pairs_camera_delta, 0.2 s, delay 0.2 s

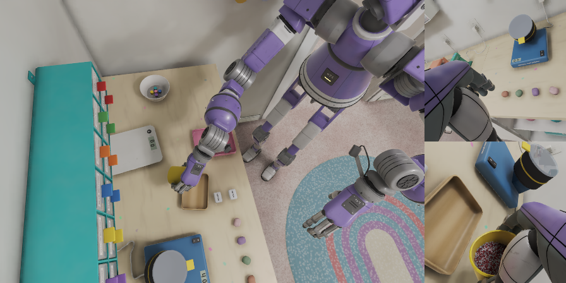R -109 127 876, -58 18 80, -16 93 -33, 59, tips 16 10 124, 21 82 125, 4 85 125, -13 82 122. L 298 193 668, -8 40 91, 71 -62 33, 96, tips 15 12 123, 21 -106 124, 4 -106 125, -13 -107 122. Camera 1747, 8 -40 -91

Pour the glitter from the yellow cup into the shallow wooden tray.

R: position x=+4 y=+4 z=+3 rotation rx=+2.3 ry=-11.0 rz=+5.0 grip=-15 thumb thumb_x=+0 thumb_y=+21 thumb_z=-3 index index_x=+0 index_y=-11 index_z=-1 middle middle_x=+0 middle_y=-8 middle_z=-1 ring ring_x=+0 ring_y=-4 ring_z=-1 | L: position x=+0 y=+0 z=+0
